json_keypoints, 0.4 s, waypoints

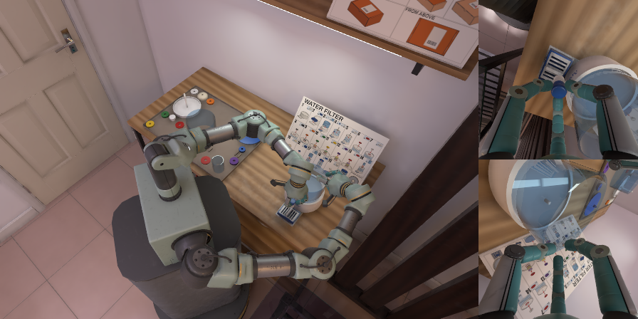R 625 15 177, -1 77 -64, -1 64 77, 19, tips 0 -13 141, 17 10 146, -17 10 146. L 476 -5 117, 0 0 -100, 5 100 0, 23, tips 0 20 146, 16 -9 146, -16 -10 146. Base. Camera 68 -513 1268, 19 56 -81, 94 -35 -2
{"right": {"points": [625.9, -76.8, 254.4, 624.9, 2.8, 162.5, 624.5, 27.8, 192.4], "thumb": [0.0, -12.6, 140.7], "index": [17.1, 10.5, 146.0], "middle": [-17.2, 10.0, 146.0]}, "left": {"points": [476.0, -4.6, 237.3, 476.9, 16.5, 117.2, 474.9, -26.2, 117.3], "thumb": [0.0, 20.5, 145.6], "index": [16.0, -9.0, 146.4], "middle": [-16.4, -10.1, 146.1]}, "base": [0.0, 0.0, 0.000]}

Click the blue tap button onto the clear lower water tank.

{"right": {"points": [626.6, -78.5, 249.5, 625.8, -9.8, 144.9, 625.4, 36.0, 199.0], "thumb": [0.0, -40.7, 148.8], "index": [26.0, 15.0, 146.8], "middle": [-26.3, 15.5, 146.7]}, "left": {"points": [476.6, -5.0, 236.8, 477.4, 19.0, 116.7, 475.2, -29.2, 116.8], "thumb": [0.0, 20.9, 145.4], "index": [17.2, -10.5, 146.4], "middle": [-19.1, -11.5, 146.0]}, "base": [-0.5, 0.2, 0.000]}
